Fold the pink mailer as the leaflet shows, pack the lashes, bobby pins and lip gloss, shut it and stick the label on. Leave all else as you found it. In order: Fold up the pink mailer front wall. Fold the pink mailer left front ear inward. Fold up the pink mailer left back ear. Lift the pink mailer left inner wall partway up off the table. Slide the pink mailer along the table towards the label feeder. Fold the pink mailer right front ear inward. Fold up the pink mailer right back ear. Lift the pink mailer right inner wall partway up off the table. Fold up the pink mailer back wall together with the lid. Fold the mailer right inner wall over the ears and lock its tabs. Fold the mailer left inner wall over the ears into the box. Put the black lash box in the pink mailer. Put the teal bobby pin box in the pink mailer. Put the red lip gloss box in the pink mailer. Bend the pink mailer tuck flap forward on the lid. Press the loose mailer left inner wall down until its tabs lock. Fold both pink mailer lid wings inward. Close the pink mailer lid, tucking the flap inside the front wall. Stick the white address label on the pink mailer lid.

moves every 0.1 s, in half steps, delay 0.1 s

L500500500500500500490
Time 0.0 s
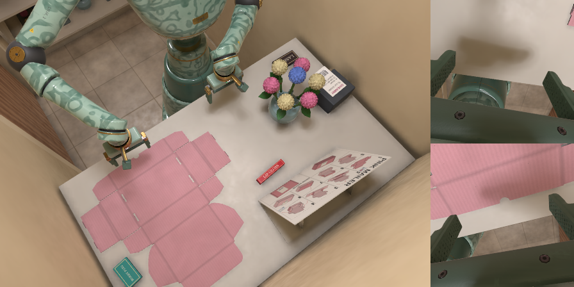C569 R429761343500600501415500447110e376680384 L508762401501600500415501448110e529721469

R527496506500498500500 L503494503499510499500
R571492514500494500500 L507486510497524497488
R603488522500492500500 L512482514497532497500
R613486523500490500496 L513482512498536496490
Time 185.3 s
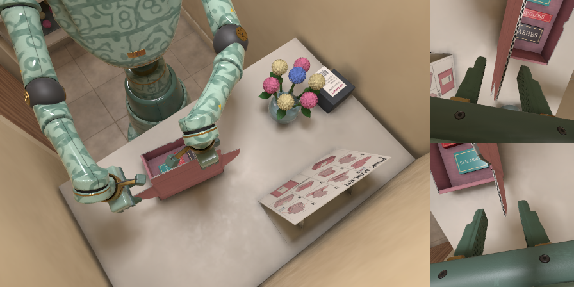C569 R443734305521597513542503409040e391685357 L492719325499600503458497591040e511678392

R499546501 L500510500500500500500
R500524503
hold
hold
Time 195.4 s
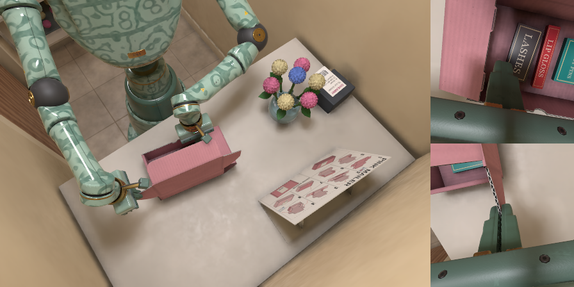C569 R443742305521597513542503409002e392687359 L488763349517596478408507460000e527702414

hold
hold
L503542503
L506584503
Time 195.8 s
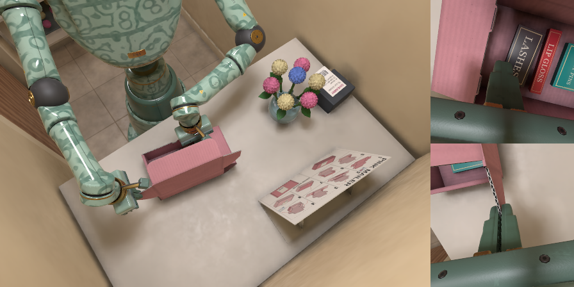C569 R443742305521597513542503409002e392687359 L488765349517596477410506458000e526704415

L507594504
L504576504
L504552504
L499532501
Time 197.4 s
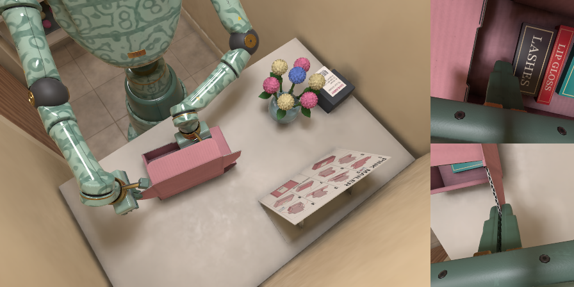C569 R443742305521597513542503409002e392687359 L487772348517596477409506458000e523706415

L541446511501506537528
L563468515500506541528
L573490518499506540500
L573508518500506538500
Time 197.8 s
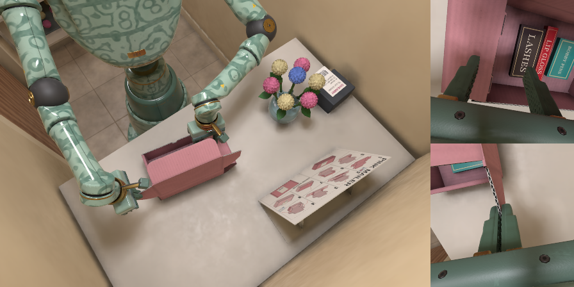C569 R443742305521597513542503409002e392687359 L497760351489597477410481462068e540700427

L556536516500506535500
L537560513498504531500
L517564508499502518500
L506552503
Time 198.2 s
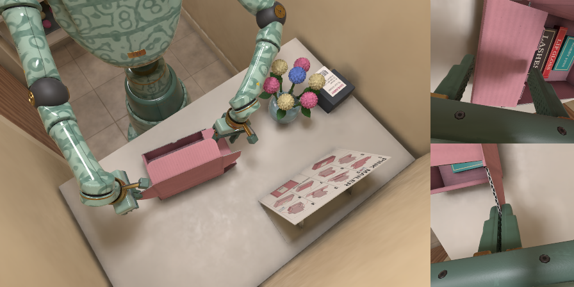C569 R443742305521597513542503409002e392687359 L506767354468592478415462465068e543702434

L497530500
hold
hold
hold
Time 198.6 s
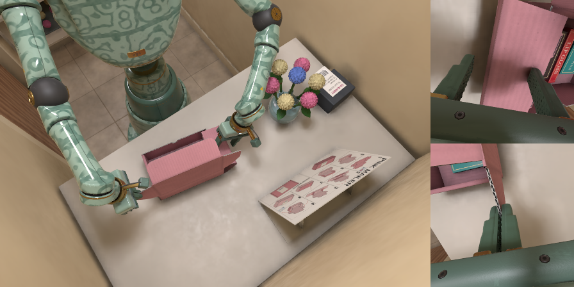C569 R442742305521597512542503409002e392687359 L507773354464591477416458465068e541704435

hold
R499494501500500500522
R488462508
R478432515500502500500 L500508503
R476444526500514503500
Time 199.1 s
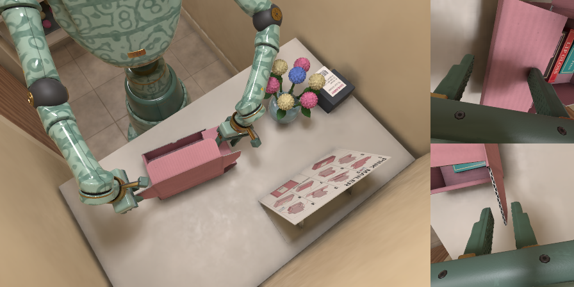C569 R442739305521597512542503409024e390688359 L507773354464590477416458466068e541704435

R480474536500528506500
R485496540500534506500
R486502539499536504500
R487506537499538504500
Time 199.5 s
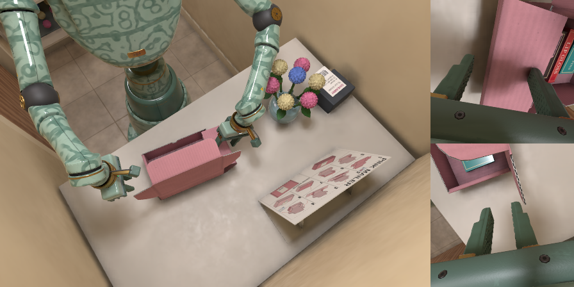C569 R438732312520598508527502404024e381696360 L507773354464590477416458465068e541704435

R490508537500540503503
R493512537500538503500
R496516537499538501504
R498520531499538501500
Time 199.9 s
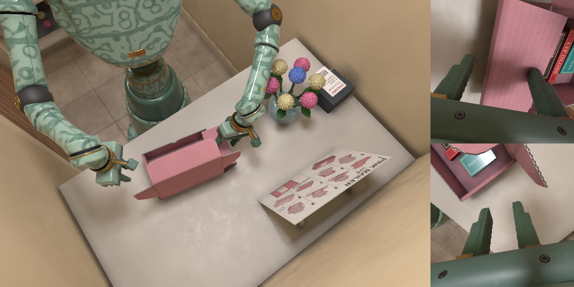C569 R436733320519598501500501400027e373702364 L507773354464590477416458465068e541704435

R501524528499538501500
R504526525497538500500
R507528525497538500504
R508530521499538499500e500528524
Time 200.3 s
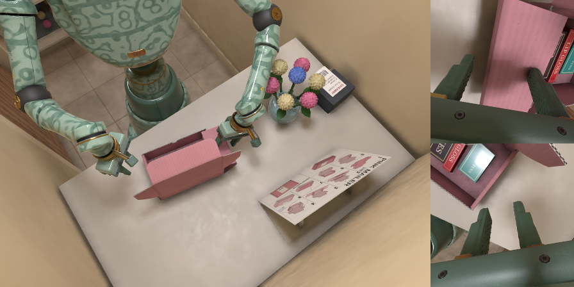C569 R436739326517598493469499405033e369709368 L507773354464590477416458465068e541704435

R508532518497538497500e504530525
R509534517497538497500
R509534517497536497504
R510532515496536496500
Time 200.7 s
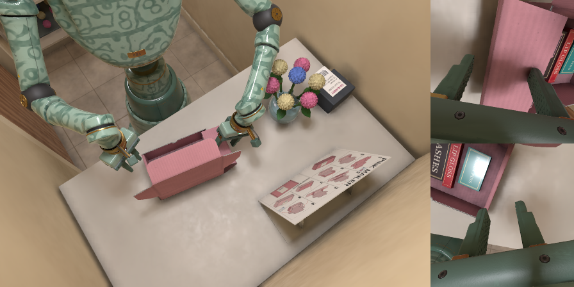C569 R437745330516598487447498415033e369713372 L507773354464590477416458465068e541704435

R509534517496538496500
R509534514496538496500
R509534514497538494503
R506536511495536493500
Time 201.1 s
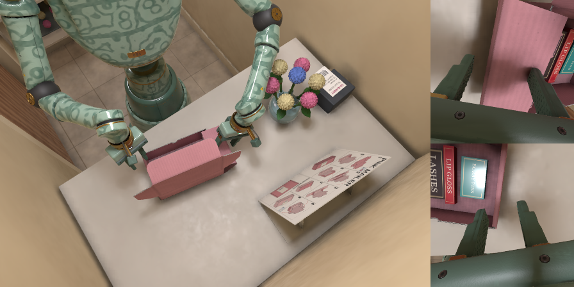C569 R439752333514597480426497433037e370718377 L507773354464590477416458465068e541704435

R506538508495536493500
R506544505495532493500
R506554503493526493500
R507572493483516489500
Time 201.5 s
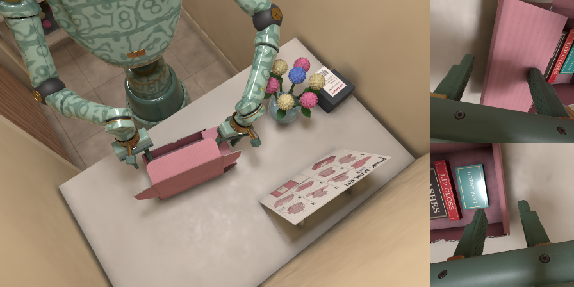C569 R441760335513596474411499454040e371722383 L507773354464590477416458465068e541704435

R511584483473506485490
R514584467467500486500
R518576457467498486484
R513560468473498488500
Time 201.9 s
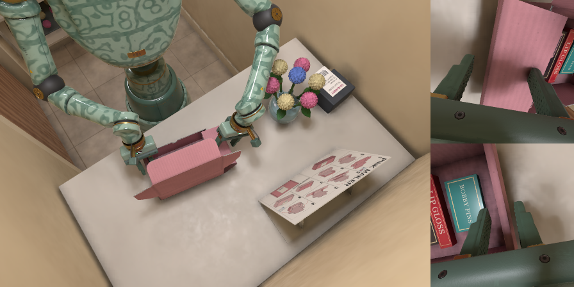C569 R443776331518589458408500461030e368725388 L507773354464590477416458465068e541704435

R504544487478498491500
R500524497
R496518502496500499491
hold
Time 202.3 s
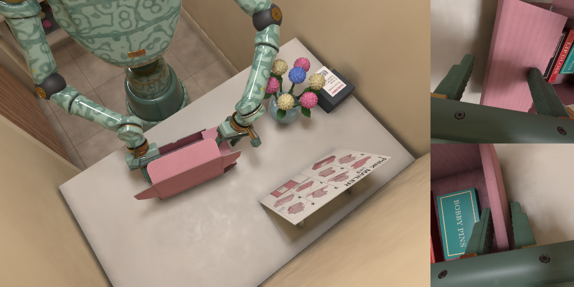C569 R445784327524581446408500460022e369726389 L507773354464590477416458465068e541704435

R496518502496500499486
hold
R500518503
hold
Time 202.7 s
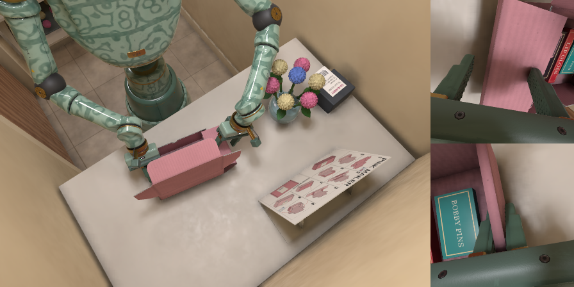C569 R444784327523581446408500461009e368726389 L507773354464590477416458465068e541704435

hold
hold
R500518503497500497500
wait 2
R500522503497500497510
R500524503497500497504
R500528503
R500530503
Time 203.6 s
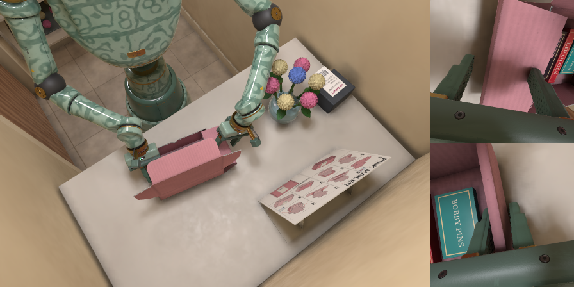C569 R445784327524581447408501460019e368726389 L507773354464590477416458465068e541704435

R499530501
R499530501493500499487
hold
hold
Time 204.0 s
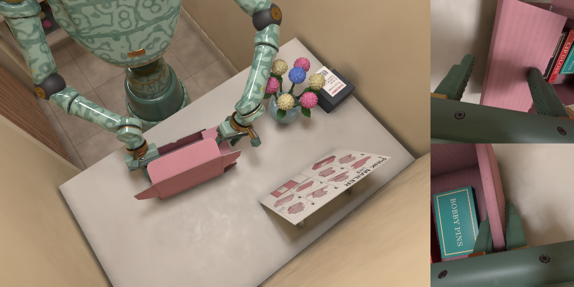C569 R444784327523582448408500460009e369726389 L507773354464590477416458465068e541704435

hold
R501530501
hold
R501530501493502496510
R501530501493502496505
hold
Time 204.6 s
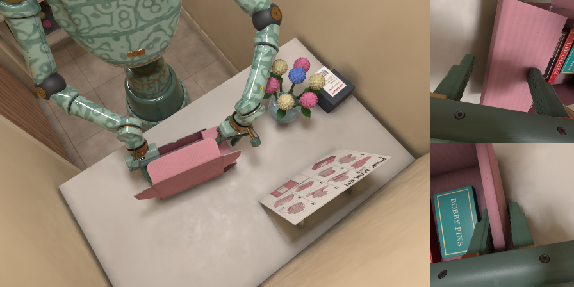C569 R445784327524582448409501460016e369726389 L507773354464590477416458465068e541704435

hold
hold
R499530499490502499500
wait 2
R499520499
R499512499e493504507
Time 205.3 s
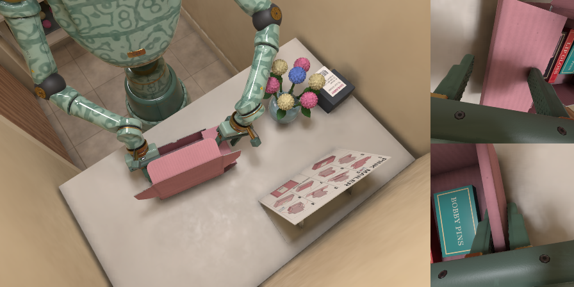C569 R445785328524583449409501459014e369726389 L507773354464590477416458465068e541704435

R499510499e495502506
R500512500490502499495
hold
hold
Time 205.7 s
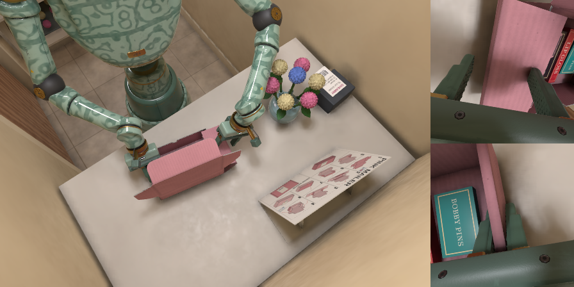C569 R444784327523582447409500460010e368725388 L507773354464590477416458465068e541704435

hold
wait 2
L494498497501502499500
L488488495500502500500
L475484488499502504500
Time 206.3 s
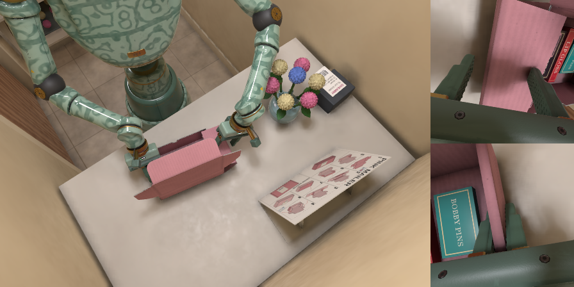C569 R444784327523582447408500460010e368725388 L506772354463590477416458466068e541704434

L468486484500500508500
L461492483502500507500
L461496483503500506492
L471502487
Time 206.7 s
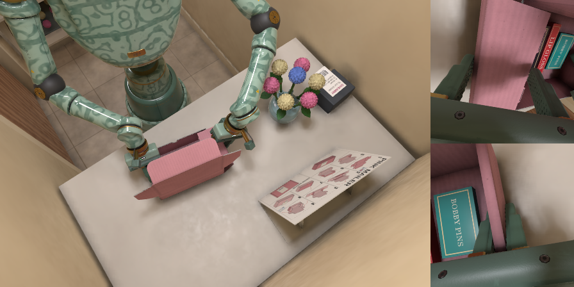C569 R444784327523582447408500460010e368725388 L500770351460589478418454466068e539705432

L483506492503500497500
L490514496502500486500
L494518497502500477496
L497518497499498475500
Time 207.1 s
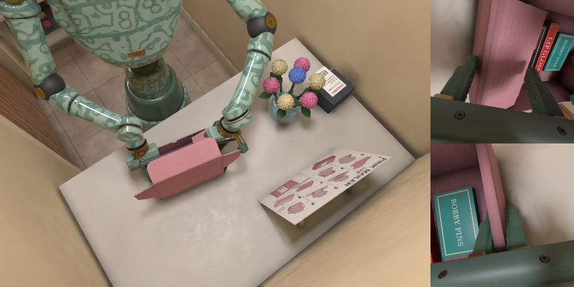C569 R445784327523582447408500460010e368725388 L496771349465591480415460465056e536705428

L499514499496498477500
L501512499495498479500
L503512500495498479496
L504520501495496473500
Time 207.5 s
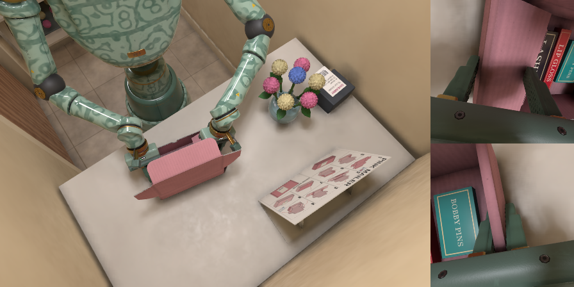C569 R445784327523582447408500460010e368725388 L496774349481595477410473465052e535706427

L504526504492496468490
L506528505492494465494
L507526504493492466496
L510520504493490466500
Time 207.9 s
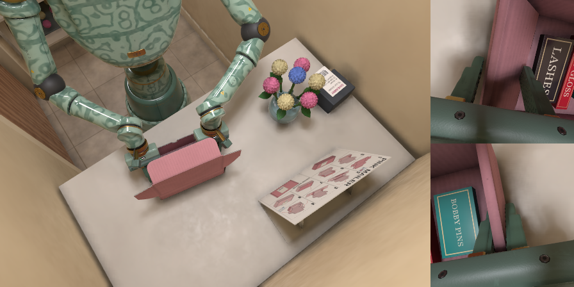C569 R445784327523582447408500460010e368725388 L497779350503596471408492462045e532708426

R499514501 L513512504492492468487
L513504501482498481500
L513502498472504495490
L510510498469504498490
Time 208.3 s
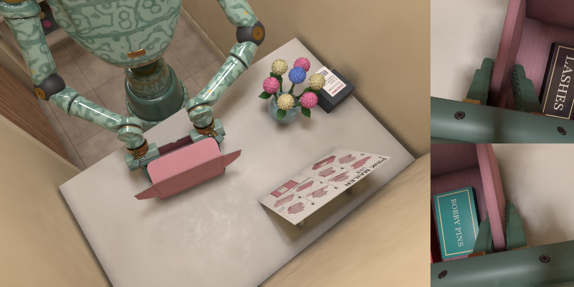C569 R445784327523582447409500460010e368725388 L499781350521590462409504459018e528711426

L506524500474502492495
L503526500481500491497
L501528501487500493497e492512509
hold
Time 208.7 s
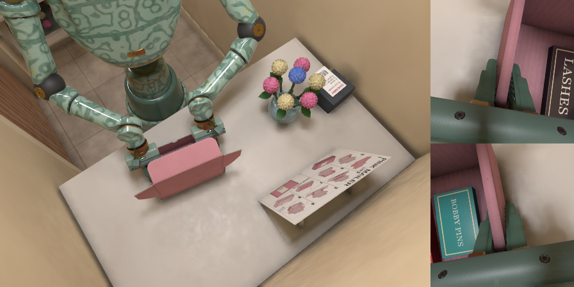C569 R445784327523582447408500460010e368725388 L500783350523581446408500460015e530714432

L503518503499500499493
L501518501499500499493
L500518503499500499493
L500518503499500499494
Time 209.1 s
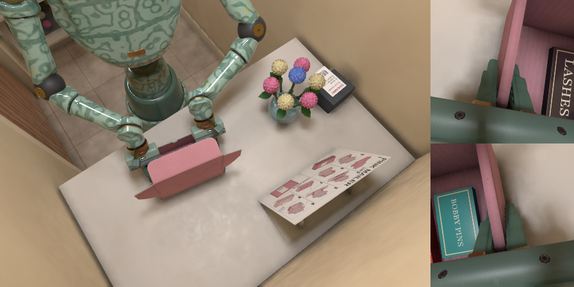C569 R445784327523582447408500460010e368725388 L500783350524580446409500459011e530714432

L499518501499502499494
L499518501499502499495
L499518501499502499495
hold
